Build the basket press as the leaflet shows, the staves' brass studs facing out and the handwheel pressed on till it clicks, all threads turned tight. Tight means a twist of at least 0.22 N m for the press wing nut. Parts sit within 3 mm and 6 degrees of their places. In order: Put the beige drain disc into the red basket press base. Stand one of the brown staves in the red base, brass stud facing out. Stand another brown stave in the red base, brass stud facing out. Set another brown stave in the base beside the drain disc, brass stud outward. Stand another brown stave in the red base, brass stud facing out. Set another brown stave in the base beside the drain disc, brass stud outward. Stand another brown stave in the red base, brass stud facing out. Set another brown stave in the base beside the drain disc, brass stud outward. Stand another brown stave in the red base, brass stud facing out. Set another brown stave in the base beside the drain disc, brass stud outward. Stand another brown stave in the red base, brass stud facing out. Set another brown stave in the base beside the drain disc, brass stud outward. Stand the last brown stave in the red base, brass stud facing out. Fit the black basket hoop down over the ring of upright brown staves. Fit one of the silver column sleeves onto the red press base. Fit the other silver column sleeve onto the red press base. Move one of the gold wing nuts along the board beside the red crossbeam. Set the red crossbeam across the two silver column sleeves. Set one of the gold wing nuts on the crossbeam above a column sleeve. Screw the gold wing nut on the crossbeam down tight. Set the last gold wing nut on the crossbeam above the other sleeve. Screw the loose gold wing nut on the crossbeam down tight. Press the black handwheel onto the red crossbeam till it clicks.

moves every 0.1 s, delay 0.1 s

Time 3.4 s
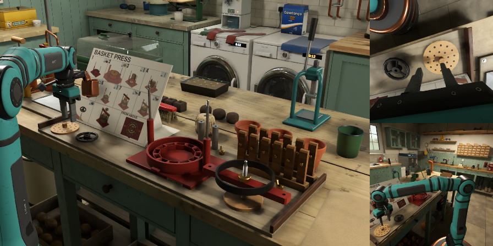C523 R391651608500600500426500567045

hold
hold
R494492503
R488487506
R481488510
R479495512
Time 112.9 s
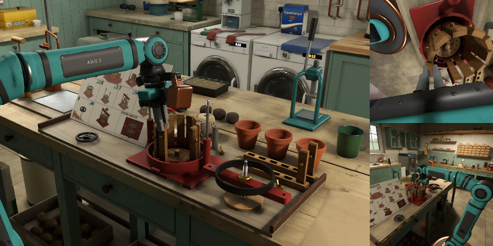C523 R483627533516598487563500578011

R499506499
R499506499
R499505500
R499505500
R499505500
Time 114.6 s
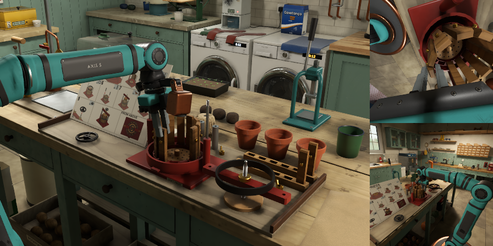C523 R483631533516598487563500578022

hold
R499495499
R499484499
R502472500
R509462504499500499500
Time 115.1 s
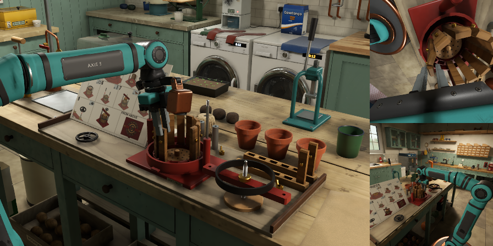C523 R483629533516598487563500578022

R523461511498500497500
R543469520497500496500
R561481526496500495512
R577492526495500494500
R585499519494500492500
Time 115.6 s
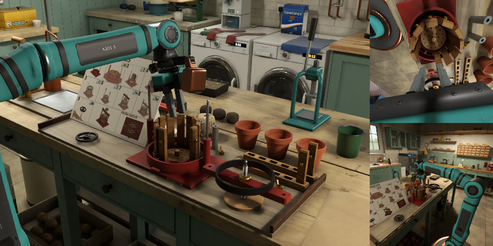C523 R497617539520597484563500578034

R590502509493500491500
R591503498493500490500
R592503489493500490500
R591503482493499490500
R590503475493499490500
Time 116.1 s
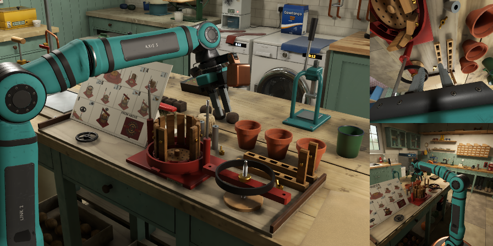C523 R532618541530592475563500578034

R588503469493500490500
R585503461493500490500
R580502452493500491500
R572503443493500491500
R562506439494500492500
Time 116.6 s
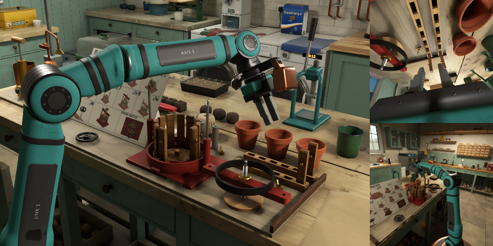C523 R566619528541585467563500578034

R550511442495500493500
R537517454
R522520470498500497500
R510519485
R502512495499500498500
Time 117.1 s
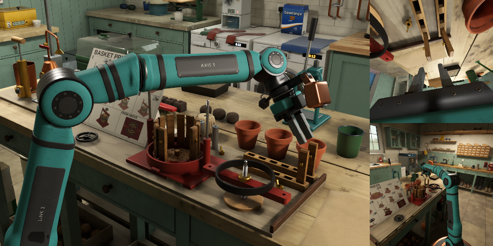C523 R583625509546581463563500578034

hold
hold
hold
R499506499
R499513499
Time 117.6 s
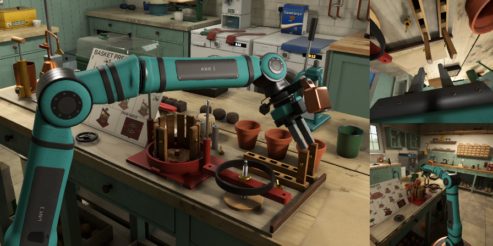C523 R584628509547580462563500578034

R499519499
R499521499
R498518499
R498513500500500501466
R498507500
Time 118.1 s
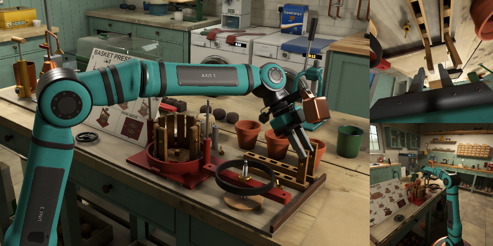C523 R584636508547580462563500578032

hold
R499500500500500500500
R499498500
R499488500
R499474500500499500500
R498452499500497500500
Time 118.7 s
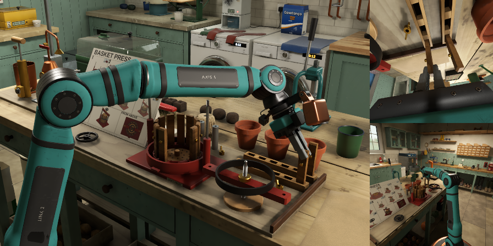C523 R584636508547580462563500578011

R495435498500493500500
R488424494500489499500
R478423488500485499500
R463437480500483499500
R449457474500481500500
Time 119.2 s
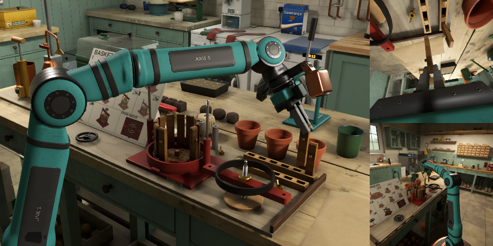C523 R581613507550580467555500584011

R435477475500479500500
R423490480500477500500
R415496492500475500500
R412499503500475500500
R411499513501474500500
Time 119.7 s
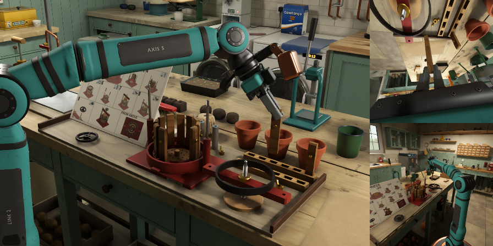C523 R557602498558580483528500596011

R413500522501474500500
R415499531501474501500
R418499540500475501500
R426500552500476501500
R434504561500478501500
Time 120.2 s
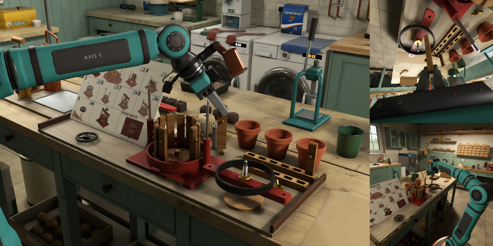C523 R523602507561579504493500600011

R447517561501481501500
R459531554501484501500
R474547538501487501500
R485555522501491500500
R493550510501494500500
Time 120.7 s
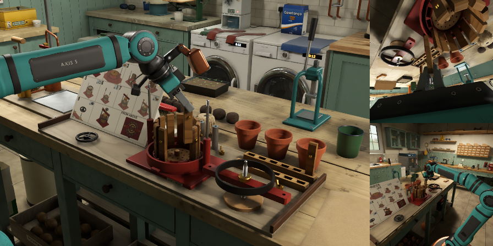C523 R502610529557580519468501595011

R497538504
R498521501
hold
hold
hold
